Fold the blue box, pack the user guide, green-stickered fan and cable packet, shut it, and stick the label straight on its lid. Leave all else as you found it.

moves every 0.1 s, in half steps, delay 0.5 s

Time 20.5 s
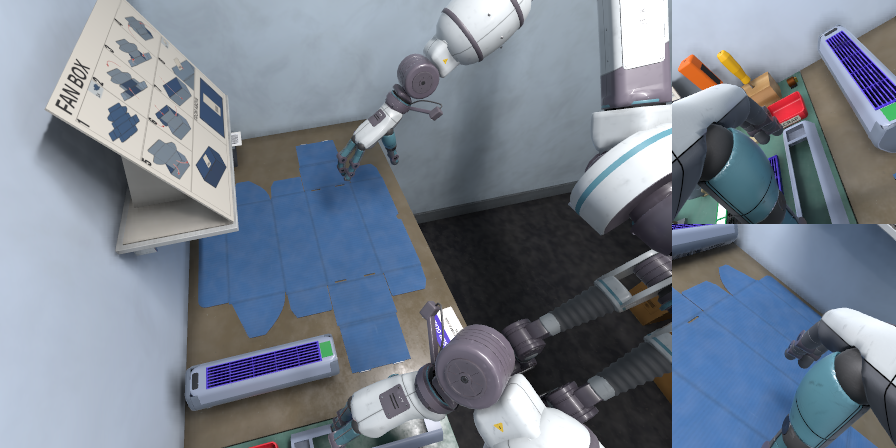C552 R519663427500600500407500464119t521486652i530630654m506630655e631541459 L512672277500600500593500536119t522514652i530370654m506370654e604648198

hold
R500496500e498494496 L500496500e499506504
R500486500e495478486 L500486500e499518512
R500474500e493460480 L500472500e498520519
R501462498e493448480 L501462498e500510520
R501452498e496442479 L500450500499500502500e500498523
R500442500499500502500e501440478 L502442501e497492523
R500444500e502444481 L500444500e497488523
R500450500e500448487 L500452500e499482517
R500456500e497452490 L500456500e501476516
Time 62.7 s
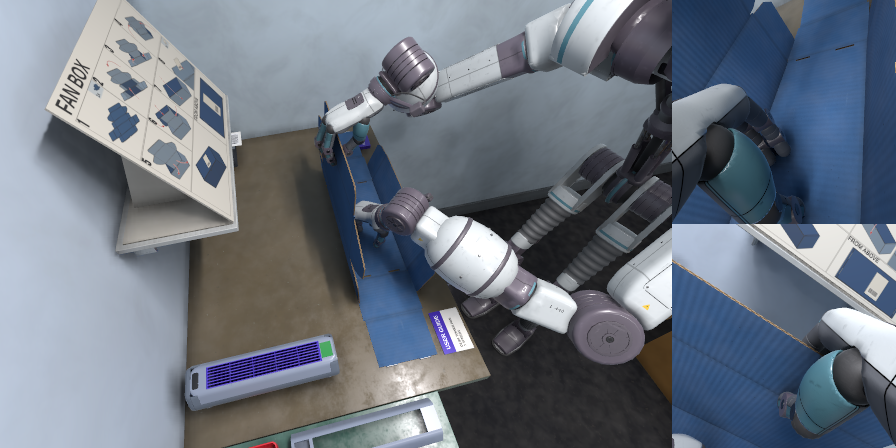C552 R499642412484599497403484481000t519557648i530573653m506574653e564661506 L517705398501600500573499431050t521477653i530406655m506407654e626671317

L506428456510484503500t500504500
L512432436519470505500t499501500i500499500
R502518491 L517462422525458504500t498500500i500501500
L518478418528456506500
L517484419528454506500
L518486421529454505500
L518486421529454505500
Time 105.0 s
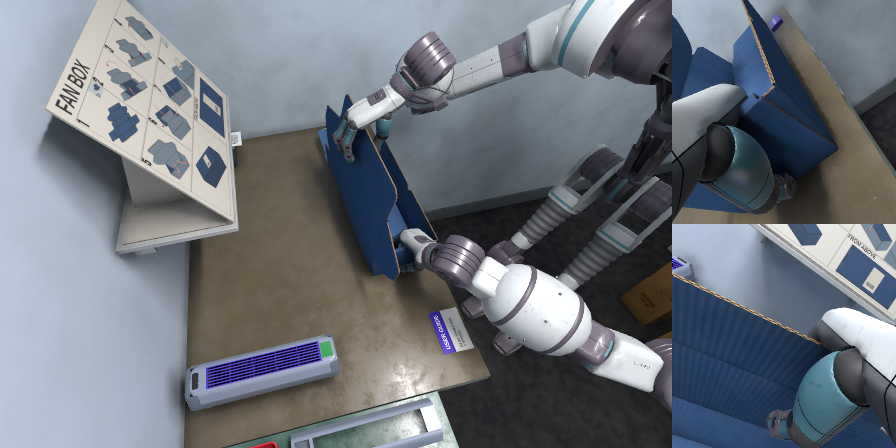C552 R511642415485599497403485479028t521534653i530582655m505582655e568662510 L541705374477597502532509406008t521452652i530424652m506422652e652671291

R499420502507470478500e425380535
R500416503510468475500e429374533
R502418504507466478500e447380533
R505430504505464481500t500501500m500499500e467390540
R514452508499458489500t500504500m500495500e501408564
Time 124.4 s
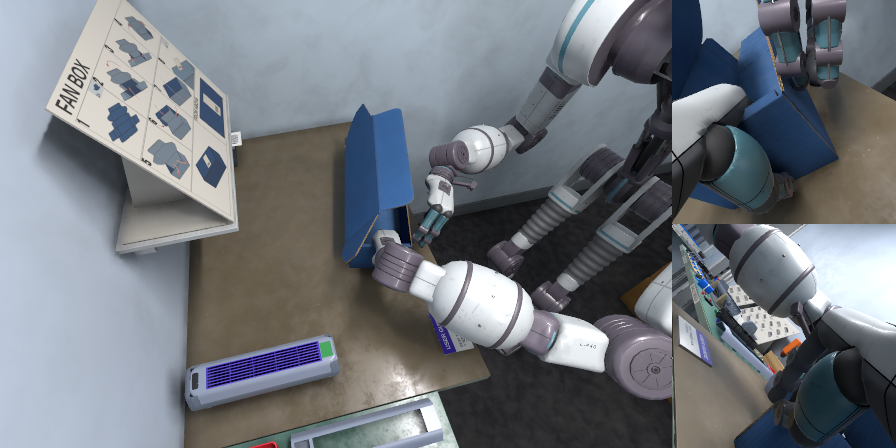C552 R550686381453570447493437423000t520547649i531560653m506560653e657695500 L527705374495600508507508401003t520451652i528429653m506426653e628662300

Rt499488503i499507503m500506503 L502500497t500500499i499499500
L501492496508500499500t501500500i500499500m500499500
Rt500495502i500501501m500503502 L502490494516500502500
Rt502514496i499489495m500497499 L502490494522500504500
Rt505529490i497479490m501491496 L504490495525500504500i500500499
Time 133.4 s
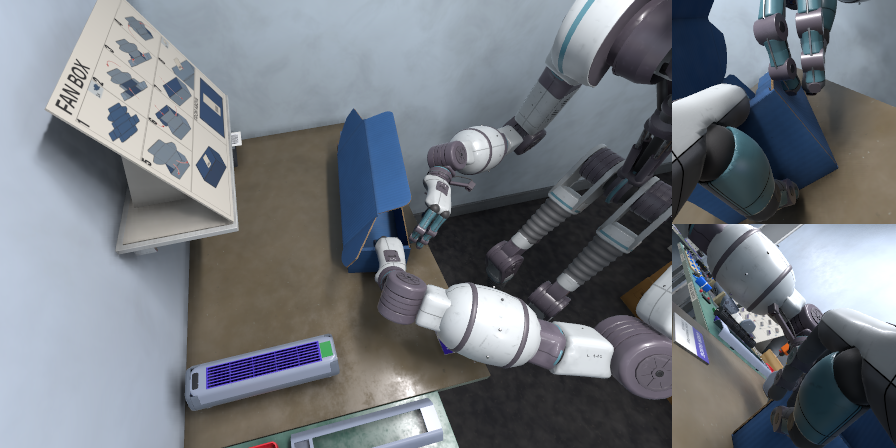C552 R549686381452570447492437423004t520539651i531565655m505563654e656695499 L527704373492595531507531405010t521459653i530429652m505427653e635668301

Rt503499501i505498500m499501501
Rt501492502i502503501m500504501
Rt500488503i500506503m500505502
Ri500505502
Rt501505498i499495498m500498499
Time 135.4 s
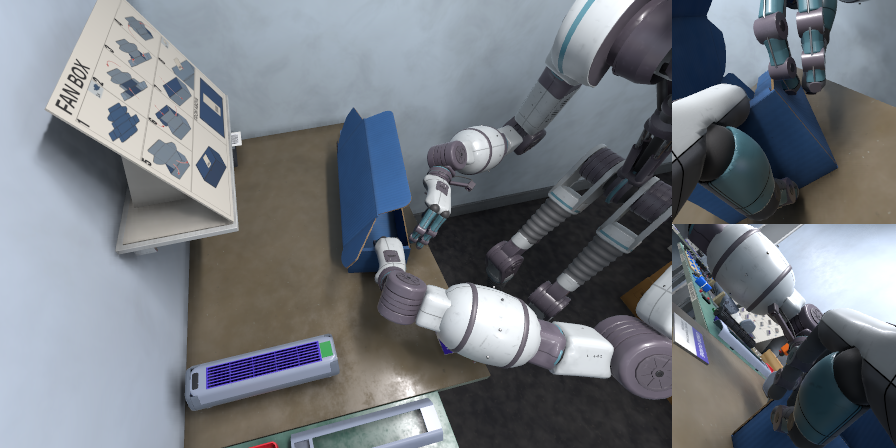C552 R549686381452570447492437423005t520539651i532566655m506564654e656695499 L527703372493595531507531405008t521458653i530430652m505428653e635668302

Rt502502499i502496498m500501500
Rt500494501i498503501m500503501
Rt500488503i499507503m500504503
hold
Rt501499501i499500500m500501501
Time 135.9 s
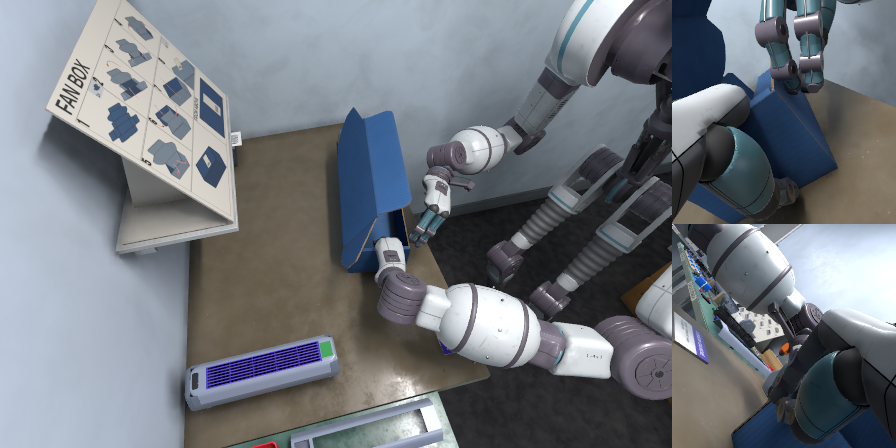C552 R548686381452570447492437423000t520551648i532559653m506559652e656695499 L527703372493595531507531405008t521458653i530430652m505428653e635668301

Rt502518494i498487494m500496497
Rt504531488i498479489m501491495
Rt504528489i498482491m501491495
Rt504517494i500488494m501496498
Rt504509496i504492496m500499499
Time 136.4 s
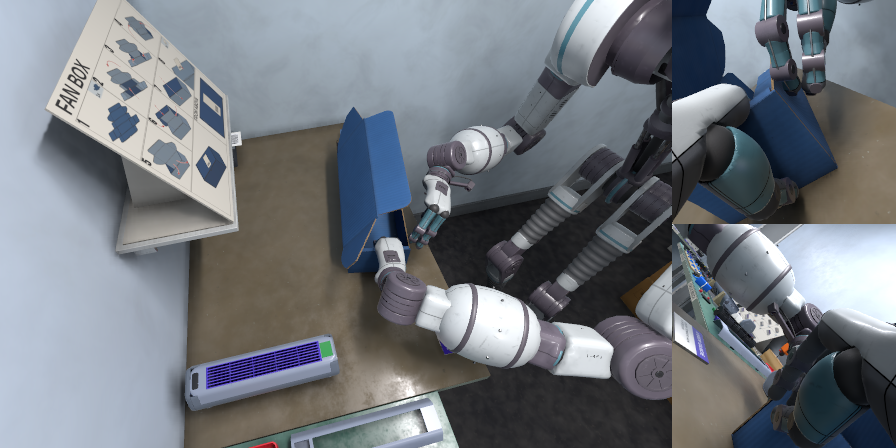C552 R549686381452570447492437423003t520540651i532565655m506562654e656695499 L527703372493595531507531405008t521458653i530430652m505428653e635668301

Rt502501499i503496499m500501501 L502522501
Rt500494501i499502501m499503501 L502528501
Rt500489503i500506502m499504502 L502534501
Ri500505502 L500540503
Rt501499500i499500500m501500500 L500544503
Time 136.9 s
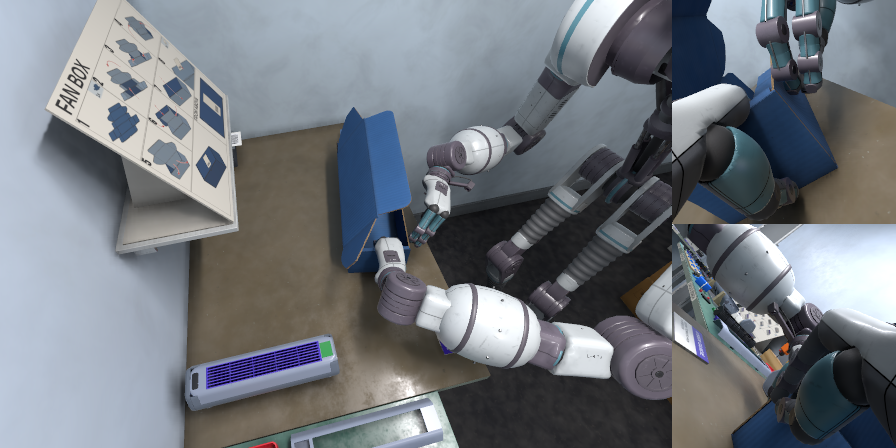C552 R548686381452570447492437423000t520550649i531560653m506559652e656695499 L527703372493595531507531405008t521458653i530430652m505428653e635668301

Rt502517495i498488495m501494498 L502548501
Rt504531488i498478489m501490494
Rt504528489m501491495 L502550501t503474490i499512495m501506497
Rt503518493i500487494m501496498 Lt501491497i500504498m500502499
Rt504510496i504491496m500499499 Lt500501500i501500500m500499500
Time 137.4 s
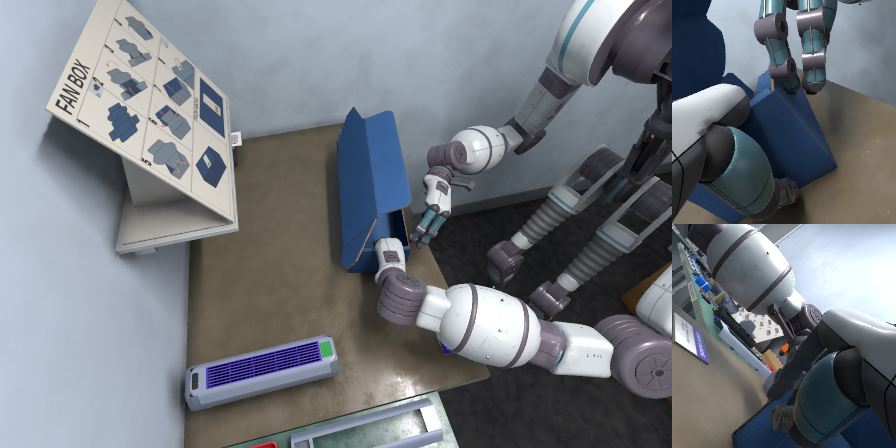C552 R549686381452570447492437423002t520541651i532564654m505563654e656695499 L527704372493595531507532405008t521458652i530430652m505428653e635668302

Rt502503498i503496498m499501500 Li501500500
Rt500495501i499502501m499503501 Li500499500m500499500
Rt499488503i499506503m500505503 L500550500t501499500
Ri500505502m500504502
Rt501499500i499499499m500500501
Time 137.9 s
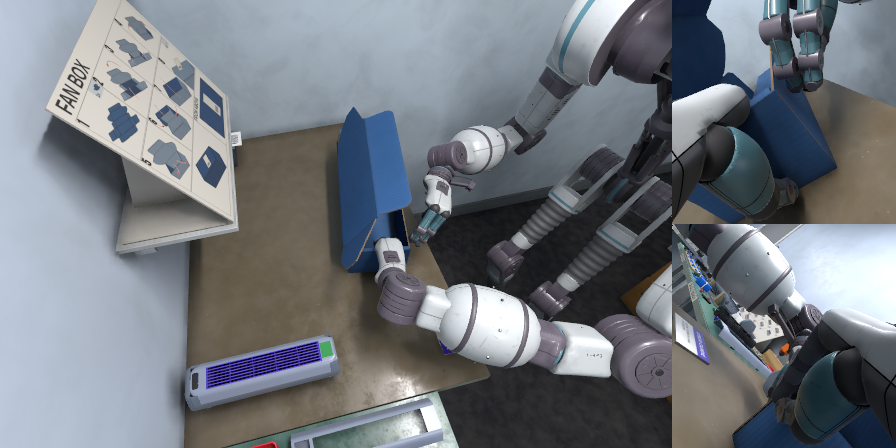C552 R549686381452570447492437423000t520550649i530560653m507559652e656695499 L527704372493595531507532405009t520458652i530429652m506428653e635668302

Rt503518494i499487494m501494497 Lt501498499
Rt505531488i498479490m501489494
Rt504528489i498482491 Lt501497499
Rt503517494i499487494m500496498 Lt502498500i500494502m500497501
Rt503509496i502491496m500499499 Lt502494499i500497501m500499501
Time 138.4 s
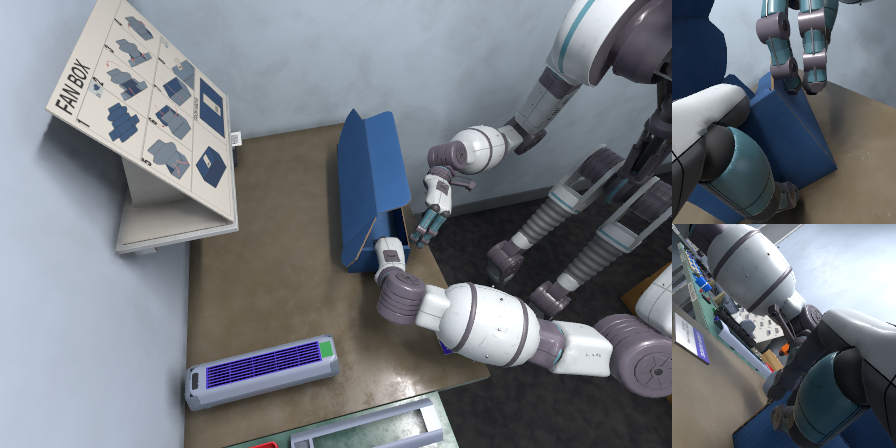C552 R549686381452570447492437423004t520540651i531565655m506564654e656695499 L527704373493595531507532405013t520461653i530428652m505427653e635668302

Rt502502499i501496499m500501501 Lt502490498i500501500m501501500
Rt500494501i498502501m500503501 Lt502487496i500506498m501503499
Rt500488503i499506502m500505502 Lt502488497i500504499
Lt502490498m500501500
Rt501499501i499500500m500500501 Lt501492498i500500501
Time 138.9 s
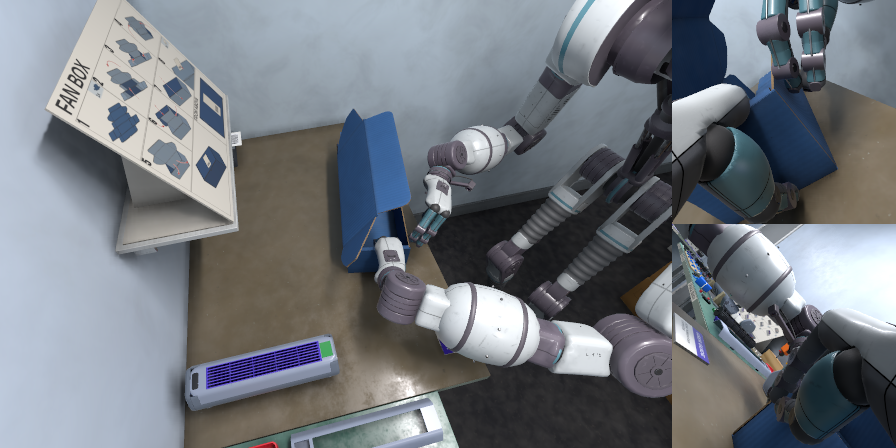C552 R549686381452570447492437423000t520551649i532559653m506559652e656695499 L527704373493595531507532405016t520462653i530425653m505425653e634668302

Rt502518495i499488495m501494498 L496514499500500500500t502484495i499505498m500503499
Rt504532488i498479490m501489495 L500534500502500501500t504472490i499513495m500507497
Rt504528488i498481490m501491494 L500542503505502504500t505467486i499517493m500510496
Rt503517492i499487493m500496497 L502540501
Rt503510496i502491496m500499499 L500536503t505467486i500518493m500510496
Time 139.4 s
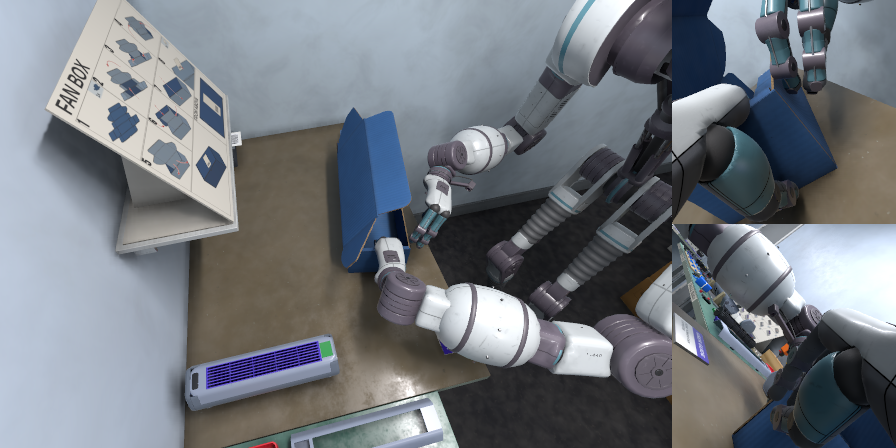C552 R549686381452570447492437423003t520541651i531564654m506563654e656695499 L527704372493595531507531405011t521459652i530428653m506427653e635668302

Rt502502499i501496499m500501501 L500534503m501510496
Rt500494501i498503501m500503501 L500530503
Rt499488503i499506502m500505502 L500528503
Rm500504502 L500526503
Rt501499501i499500500m500500501 L502522501
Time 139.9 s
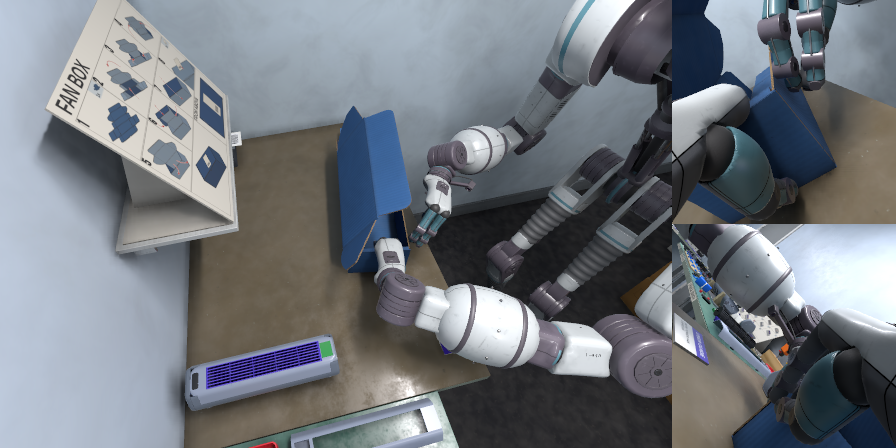C552 R549686381452570447492437423000t520551648i532559652m506559652e656695499 L527704372494595531507532405008t521456652i529429653m506428653e634668302

Rt503518494i499488495m500494497
Rt505532488i498479490m501490494
Rt504528488i498481490m501491494
Rt503517493i499487493m501496497
Rt504510496i503491496m500499499
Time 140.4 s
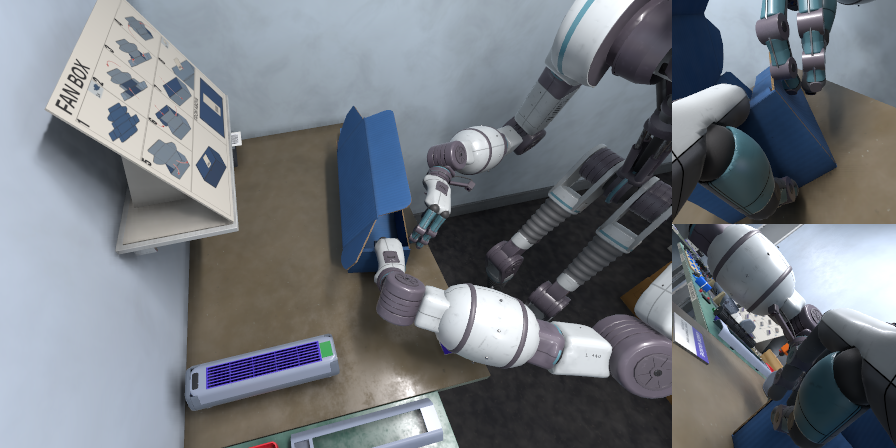C552 R549686381452570447492437423003t519541651i532564654m506563654e656695499 L527703372493595531507531405007t521456652i530429653m506428653e635668302

Rt502502499i502496499m500501501
Rt500495501i498502501m499503502e476486537
Rt499488503i499506503m499504503e452474569
Ri500505502e439466582
Rt501499501i500499500m500501500e440464575
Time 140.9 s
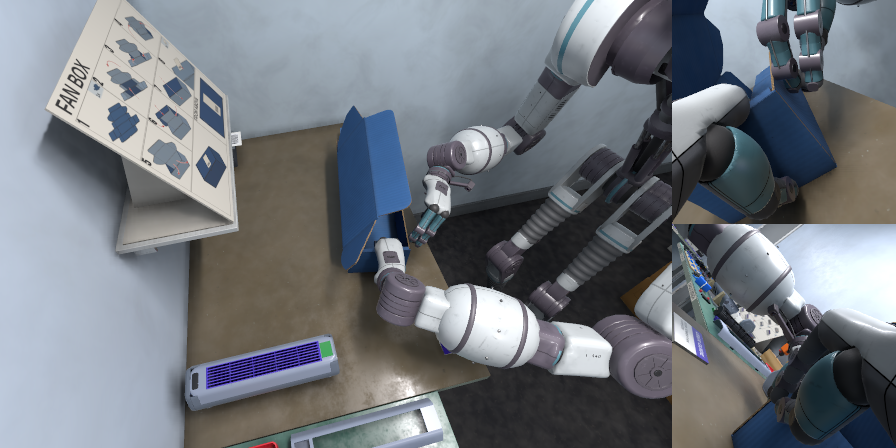C552 R548686381452570447492437423000t519550648i529560653m506559651e656695499 L527703372493595531507532405007t521456652i530429653m506428654e635669302

Rt503518495i499487494m501495497e439462569
Rt505531488i498479489m501491495e440462562
R498502499t504528488i498482490m501491495e443462554
Rt503518493i499487494m501496498e445462548
Rt504510496i504491496m501499499e449464544
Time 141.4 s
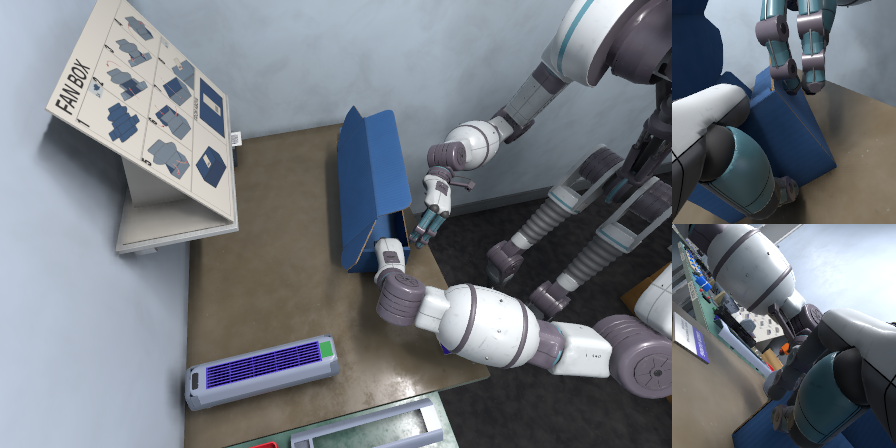C552 R549686381452571448492437423003t519540651i531565655m505562654e649691510 L527703372493595531507532405007t521456652i530429653m506428654e635669302

Rt503502498i503496498m500501500e452466539
Rt500495501i499502501m499503502e454468533
Rt499489503i499506503m499504503e457468530
Rm500504502
Rt501496501i499501500m500501500
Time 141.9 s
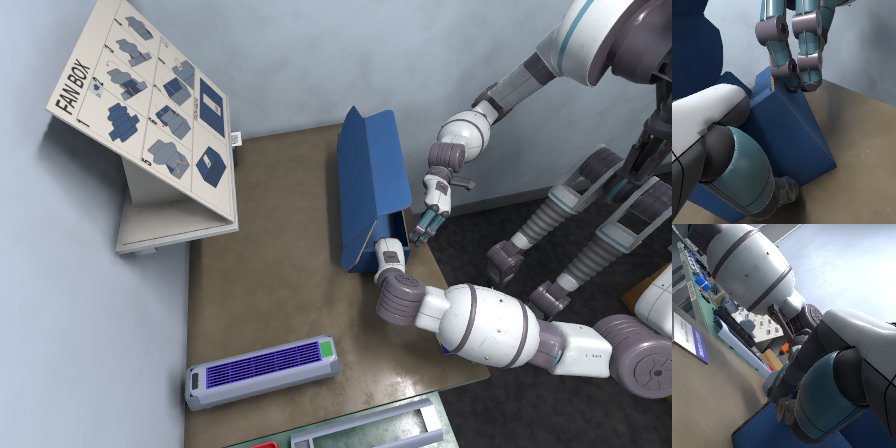C552 R548686381452571448492437423000t520550649i531560653m506559652e634682524 L527703372493595531507532405007t521456652i530429653m506428654e635668302

Rt503515496i498489495m501496498
Rt504529489i498480490m501491495
Rt504530488i498481490m501490495
Rt504520492i500485493m500495497
R498500499t504512495i504490496m500498499
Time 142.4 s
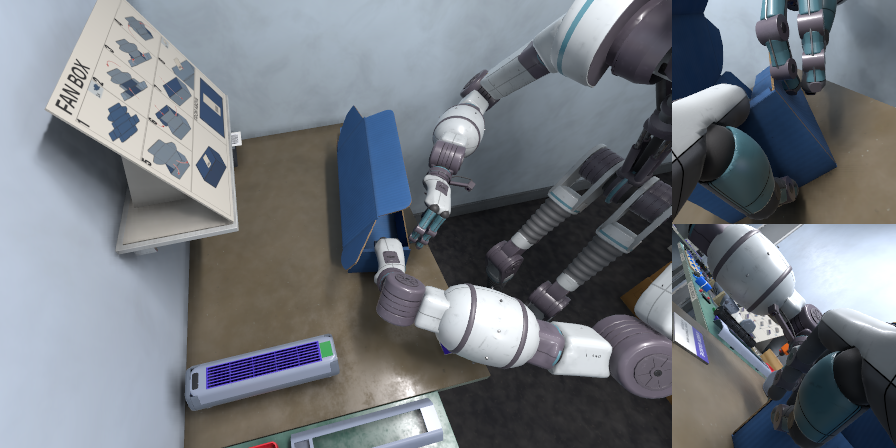C552 R549686381452571448492437423002t519541651i532565655m505562654e624675532 L527703372493595531507532405007t521456652i530429653m506428654e635669302

R508482499504496495500t502504498i501495498m500501500e474484510
R520458497509492489500t500497500i498501500m500503501e451474515
R514440498519484479500t500490502i499505502m500504502e399452520
R501438498528480471500t500490502i500505502m500504502e356436513
R489438501530476468500t500495501i500502501m500502501e337420505 L500522503
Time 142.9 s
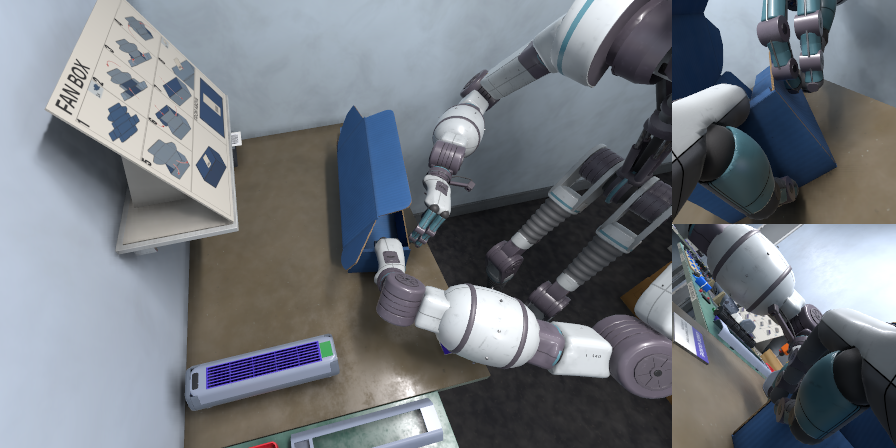C552 R549686381452571448492437423000t520550649i531560653m506559652e624675532 L527703372493595531507532405007t521456652i530429653m506428654e635669302

R486444502530478468500t502514496i499491496m500496498
R488448503529478469500t504529489i498481490m501491495
R488448503528480471500t504530488i499480489m501490494
R488450503526480470500t503519493i500486493m501495497
R487444500526480470500t503510496i502490496m500498499
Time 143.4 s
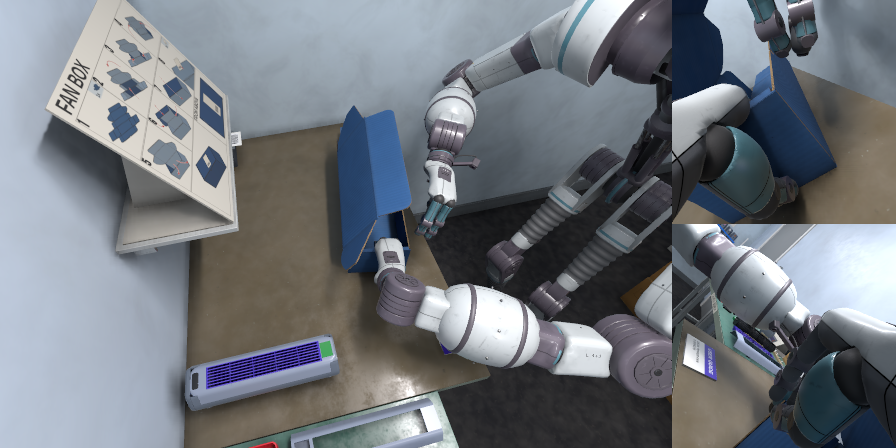C552 R552676381466581453492447415001t520542650i531564654m506562654e606667535 L527703372493595531507532405007t521456652i530430653m506428653e635668302

R487436500528480471500t502503499i501496499m500500501
R487424500527482475500t500494501i495505502m499502501
R490406500522488484500t500488503i498507503m499504502
R486392502519494492500t500489503i500506502
R476390502518500496500t501495502i500501501m500502501
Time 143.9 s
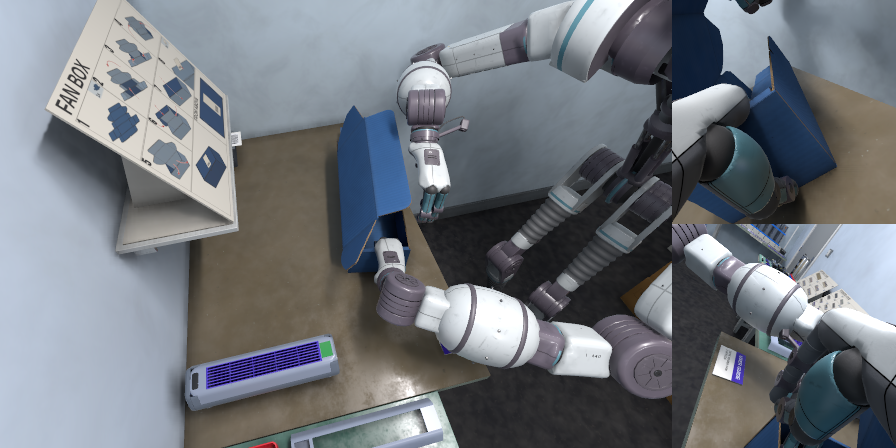C552 R551662383498596473499473404000t521551648i534559652m506559651e574649530 L527703372493595531507531405007t521456652i530430653m506428653e635669302

R454410500520504497500t502514496i499489495m501495498
R420450499523510500500t504529489i498480490m501491495
R393484498524516501500t504530487i498480489m501490494
R380502498524518501500t504520492i500486493m501495497
R381510497525518504500t504512496i504490496m501498499
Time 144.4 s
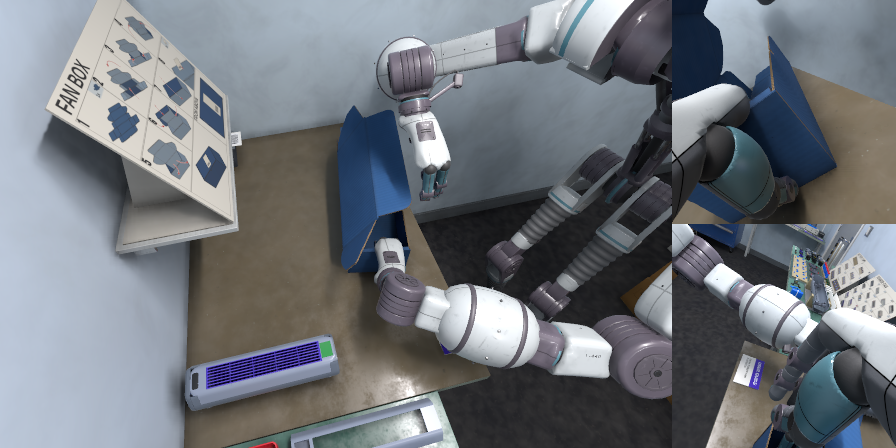C552 R549640385513599493507492401003t520540651i531565655m505563654e554640515 L527703372493595531507532405007t521456652i530430653m506428653e635669302

R384522494525520504500t503504498i503495498m500501500
R390538489526520505500t501497500i501500500m499503501
R402562480526520505500t500490502i500505502m499504502
R411580474526518505500t499490502i500506502
R419592471526518505500t500495502i500503501m500501501
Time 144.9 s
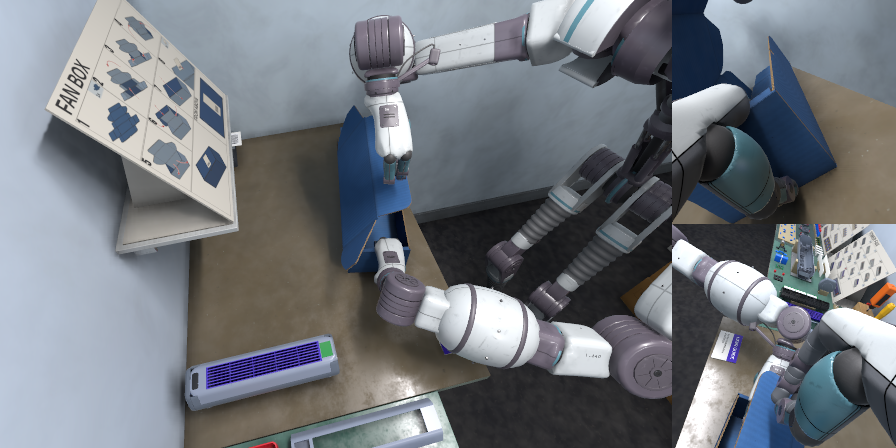C552 R526631385514598512496512401000t520549649i529560653m506559651e541631501 L527703372493595531507532405007t521456652i530430653m506428653e635669302

R428596472524518506500t502514496i499491496m501496498
R438602475519516505500t504529490i497480491m501491495
R453610482514512505500t504530488i498480490m501490495
R471618488509506505500t503519492i498487493m500495497
R489616494505502504500t502510496i499492496m500498499
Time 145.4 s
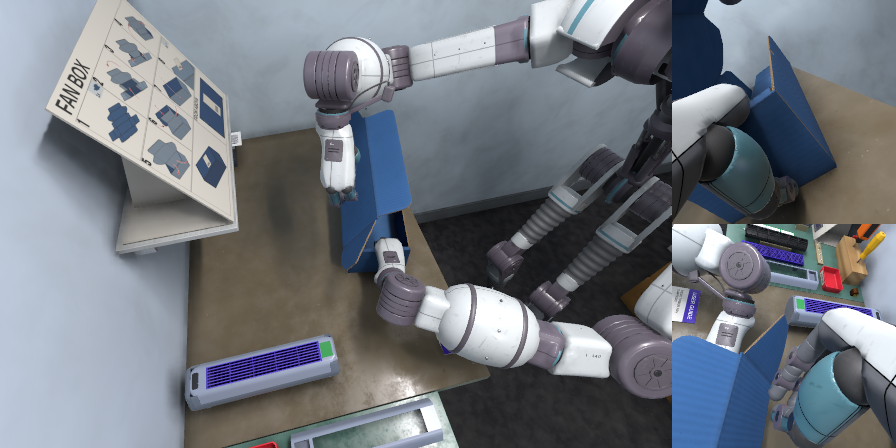C552 R502643382515594531479534408003t520540650i532565655m505563654e534628487 L527703372493595531507532405007t521456652i530430653m506428653e635669302

R504606498t502503498i500496498m500501500
R513586500t500495501i496504502m500502501
R522558501t500488503i498507503m500504502 L500520503503500502500
R523530500t500489503m500504502
R522514501t500494502i500502501m500502501 L502522501
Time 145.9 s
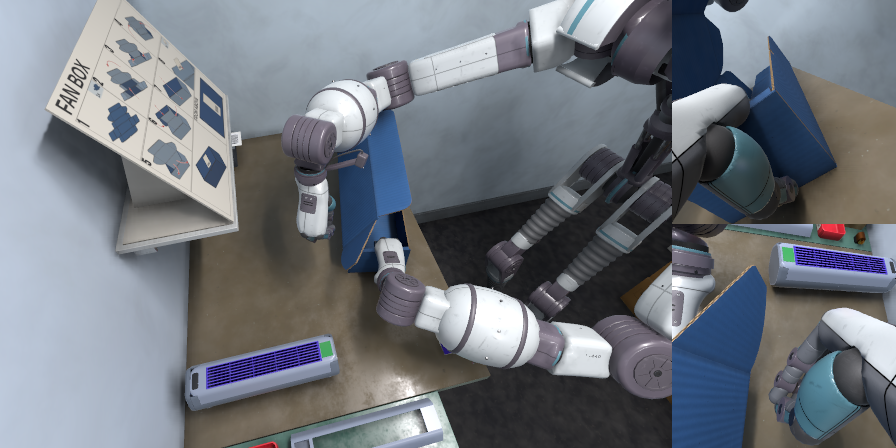C552 R491669378518589543468546417000t520551648i534558652m506558652e534633476 L527703372493595531507532405007t521456652i530430653m506428653e635669302

R520506500t502513496i499490496m500496498
R517504501t504528489i498480490m501491495
R521504499t506530488i498478489m501490495
R524502498t505522491
R520502497e501498508
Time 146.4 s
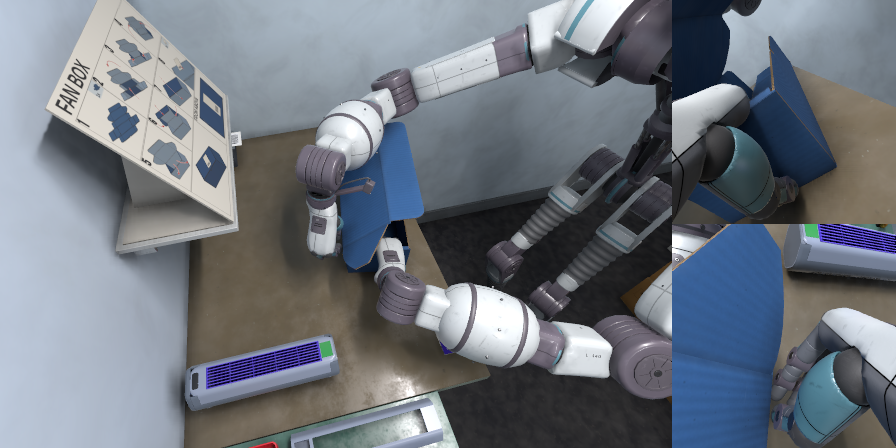C552 R495684378517589543468546417003t520541651i531565655m506563654e538641478 L527703372493595530507531405006t521456652i530431653m506429653e635669302

R508502499t506522491i503480490
hold
Rt506522491
Ri500479490
hold
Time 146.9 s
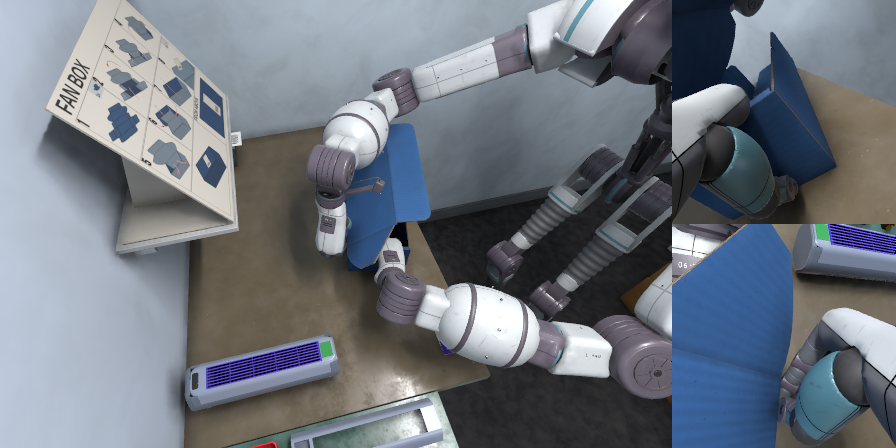C552 R500684378516589542468545417000t518551648i526562653m506559652e539642480 L527704372493595530507531405004t521455652i530431652m506429653e635669302

R487494497t506521491 L502518501
R467480500 L502516501
R458452503500500500500 L502514501
R467426507t504517493i499483492m501495497 L502510501
R480408510t503510496i499488494m501497498 L503508500
R491400511t503503499i501492497m500499500 L503506500
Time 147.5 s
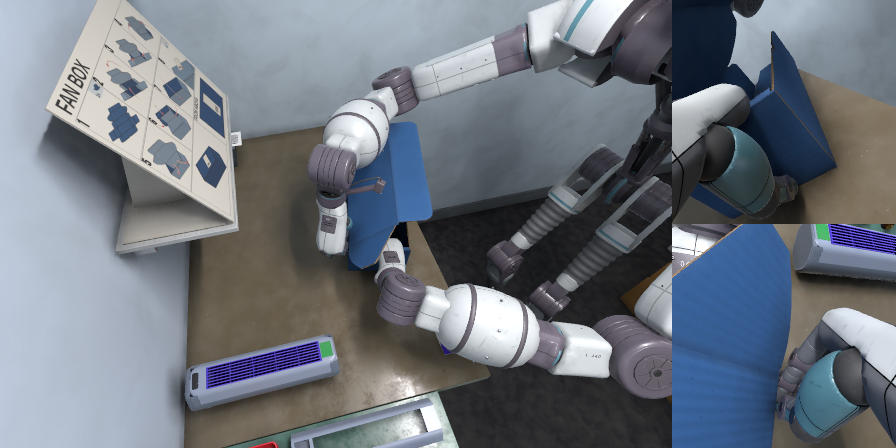C552 R500684378516589542468545417000t520553648i530561654m506560652e539641481 L527704372493595531507532405004t521455652i530431652m506429653e635669302

R500396513494498501500t503496501i505497499m500501501 L503504500
R512396514488494503500t501489503i501502501m499503502 L503502500
R524398518480488507500t500489502i501503501m500503501e502470547 L504500501
R536402522471484508500i500503501 L503498502
R542402527465480509500t501507498i500495498m500498498
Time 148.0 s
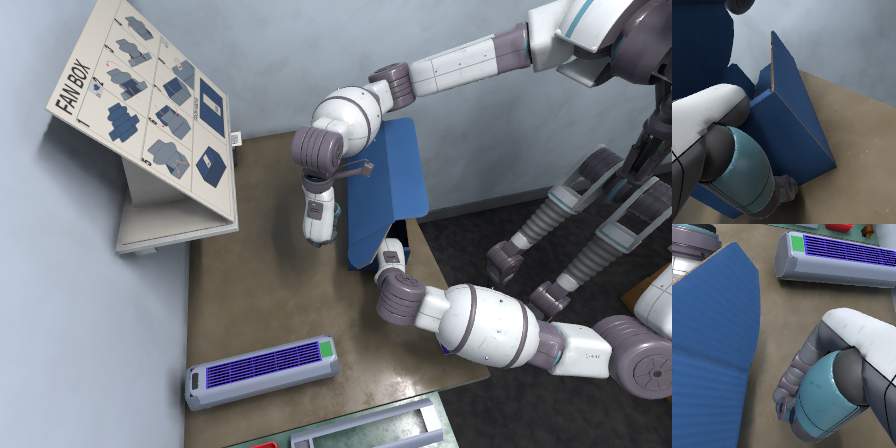C552 R493671379516589542468545417000t518552649i526562654m506560653e535635479 L527704372493595531507532405004t521455652i530431652m506429653e635669302

R548410527465480509500t503522493i499485493m501493496 L500498500
R551440509471482508500t505532487i498478489m501489494 L491500483502494501500
R555478487480484507500t504524489i498484491m501492496 L479500461502488501500
R559506472486484505500t503515494i498489495m500497499 L473502446503484500500
R559510470489484504500t503507497i501493497m500499500 L470498444503484500500
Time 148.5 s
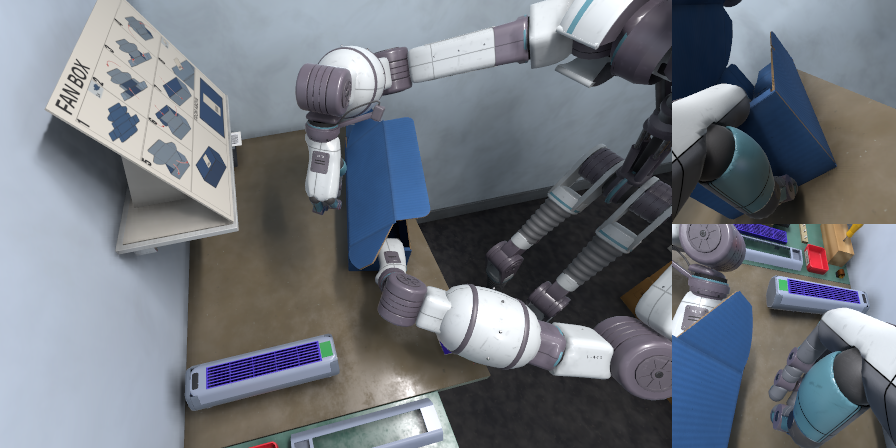C552 R496644383509595530473532409003t520541651i531564655m506563654e534627487 L528703372493595531507532405004t521455652i530431653m506429653e636669302

R559508472486484505500t502500500i503497499m500502501 L470498444503484500500
R561506474486486505500t500493502i500503501m500504502 L472500445502484501500e503492482
R561506474488486506500t500489502i500505502m499505502 L472500445502482501500e505492484
R562508472488484506500t500490502i500505502 L472500445502482501500e504492485
R559506472488484506500t501504499i499496499m500499499 L472500445502484501500
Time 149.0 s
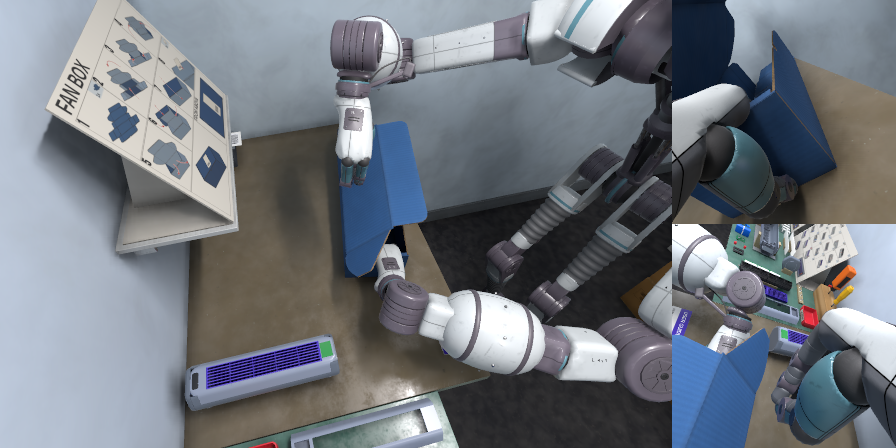C552 R509632383498600509486509401000t519550648i528561653m506559652e539629499 L524703366490595531513532406004t521455652i530431653m506429654e637668300

R558508474488486506500t503522493i498485493m501493496 L473502446502484501500
R539504482490490503500t505532487i498478489m501489494 L480500464502488501500
R519504492t504524490i499484491m501492496
Rt503515494i500489494m501497498
Rt503507497i504492497m501500500
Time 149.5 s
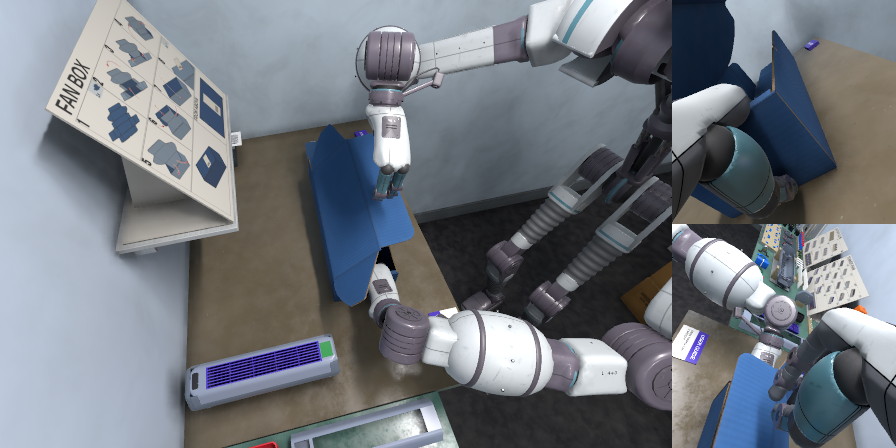C552 R524633375492600498499498400003t520541650i531564655m505564654e542634500 L517703352486595529527532409004t521455652i530431653m506429654e637666296

Rt502500499i504497499m500502501
Rt500492502i499503502m499503502
Rt500488503i499506503m499504503
Rt500490503i500505502 L501500498
R498500499t501505499i500496498m500499499
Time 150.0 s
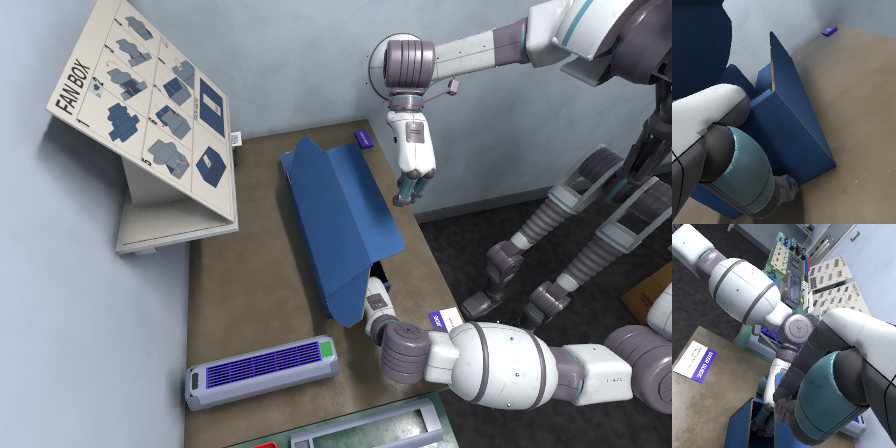C552 R533634371490599491507492401000t518550648i526561653m506559651e544637500 L513703344484595528534532412004t521455652i530431653m506429654e637665295

Rt503522493i499484493m501493496
Rt504533487i498478489m501489494 L500500500503500502500
Rt503524490i498484492m501492496
Rt503514494i498490494m501497498
R506508505500498503500t504507497i503493497m501500500
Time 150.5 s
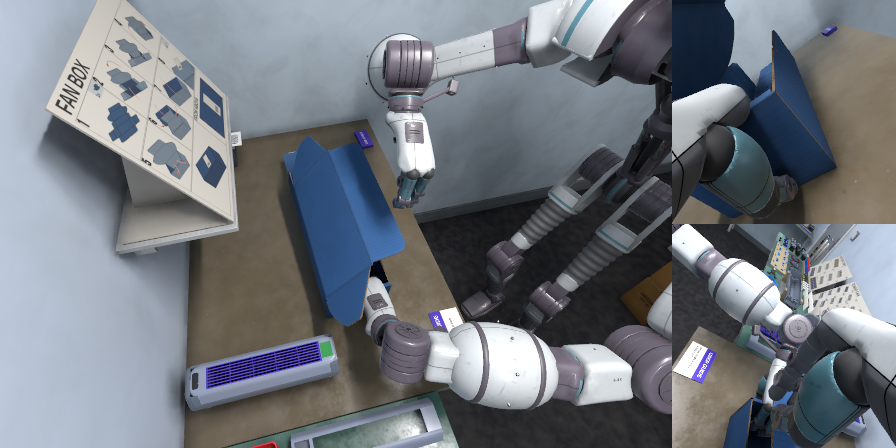C552 R532634371491599491507491401004t520540651i531565655m505563655e544637500 L513703344484595528534532411004t521454652i530431653m506429654e637665295

R515530517502496504500t503499500i505497499m500502501 L500502500
R523552526502496507500t501492502i501503501m500504502 L500504500
R528564532502494507500t500488503i500506502m500505502 L502506501
R526562528501494508500 L502508501
R520560523t501504499i499496499m500498499
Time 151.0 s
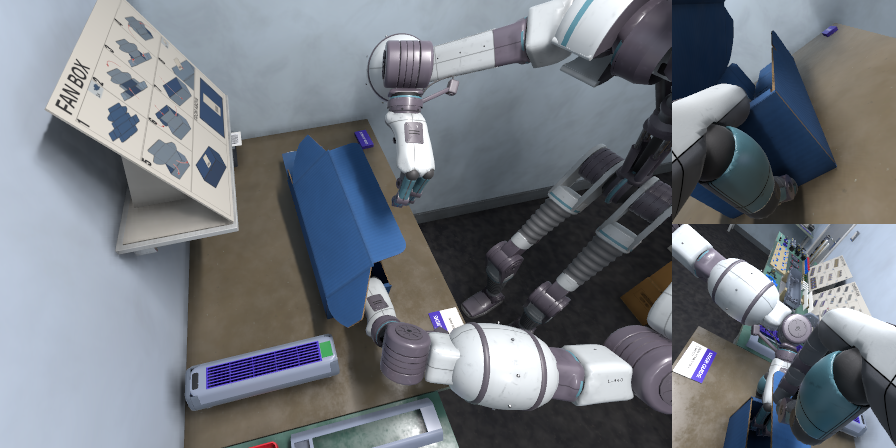C552 R532634371491599491507491401000t518551648i526561653m505559652e544637499 L513703344483594529533533412004t521454652i530431653m506429654e637665295

R512560514500498503500t503522492i498485493m501492496 L502510501
R502558507502498501500t504532487i498478489m501489494 L502512501
R497554500t503524490i499484492 L502514501
R494552498t503514495i500489495m500497499
R490542497t504507497i505493497m500499500
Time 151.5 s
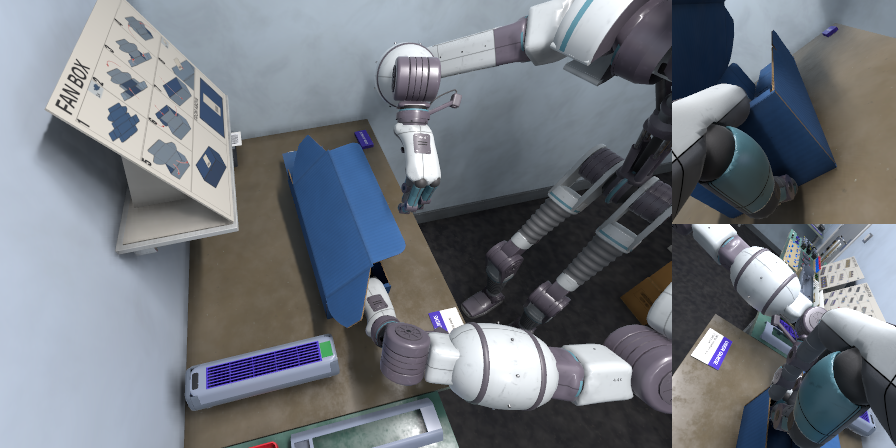C552 R537646377485599492511493401003t520541651i532565655m506564654e550639509 L513703344483594529533533412004t521454652i530431653m506429654e637665295

R479520494t503500500i505497499m500502501
R467492490499500502500t500492502i500503502m500504502
R461464488t499488503i500506503m500505502
R459444488499500504500i500505502
R457436487499500504500t501504499i500495498m500498499
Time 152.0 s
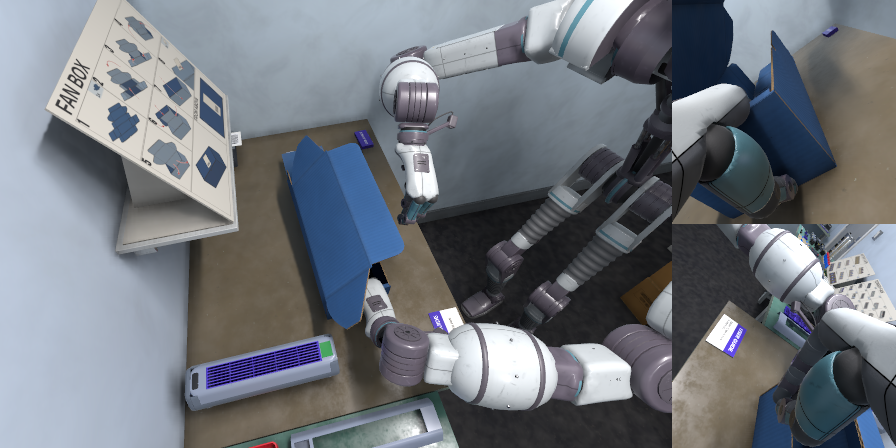C552 R538660379484598492513494401000t518550648i526561653m506559652e556643514 L513704344484594529534533412004t521454652i530431653m506429654e637665296

R455438486498500506500t503522492i499484492m501493496
R448444485t505533487i498478489m501489494
R444448484499500504500t504524490i498485492m501492496
R439454484498500506500t503514494i498490495m500496498
R437458480498500506500t504507497i504493497m500499499
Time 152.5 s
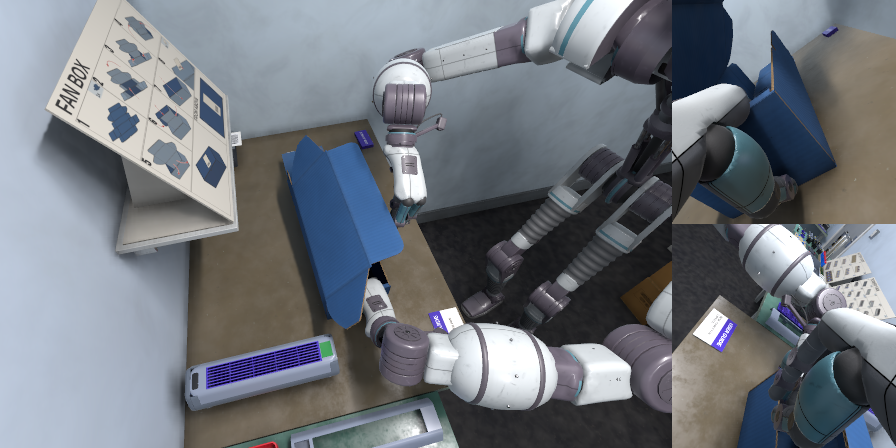C552 R531657377483598492513494401004t519540651i531565655m506564654e553642511 L513704344484594529534533412004t521454652i530431653m506429654e637665296

R435464480498502506500t503500500i505498500m500501501
R432468480t501492502i501503502m500504502
R430474479498500506500t500488503i500507502m499505502
R427478479498500506500i500505502
R427484479498500506500t501504499i499496498m500498499
